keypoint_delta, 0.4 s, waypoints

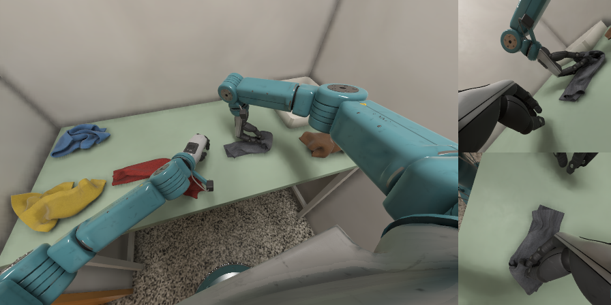R 116 465 429, 84 52 -12, -52 85 7, 0, tips 15 37 126, 22 52 126, 4 51 126. L -85 456 364, 9 87 49, -16 50 -85, 8, tips 15 -35 124, 21 -58 125, 4 -58 125. Base. Head -22 52. Camera 1304, 0 79 61, 100 0 0

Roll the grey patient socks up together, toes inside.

R511501502498500491498500491t501514496i499493497m500496498 L500500500501498503500502496t500500500i500500500m500500499 B500500500 E501500
